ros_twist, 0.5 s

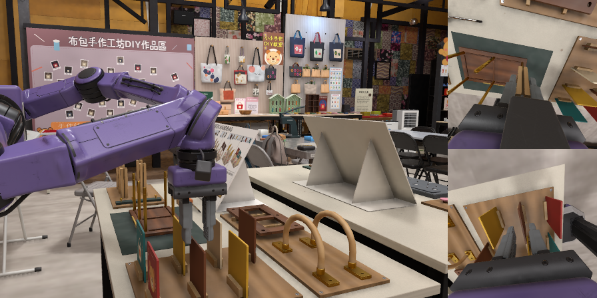R 397 -493 122, 0 0 -100, -99 11 0, 30. L 500 -147 144, 1 -1 -100, -11 -99 0, 27. Base. Camera 143 -1082 363, 46 88 -14, 89 -46 0

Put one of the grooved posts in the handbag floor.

right_twist: {linear: {x: 0.000, y: 0.000, z: 0.000}, angular: {x: 0.00, y: 0.00, z: 0.00}}
right_gripper: {position: 0.030}
left_twist: {linear: {x: 0.000, y: 0.001, z: -0.089}, angular: {x: 0.00, y: 0.00, z: 0.00}}
left_gripper: {position: 0.017}
cmd_vel: {linear: {x: 0.000, y: 0.000}, angular: {z: 0.000}}
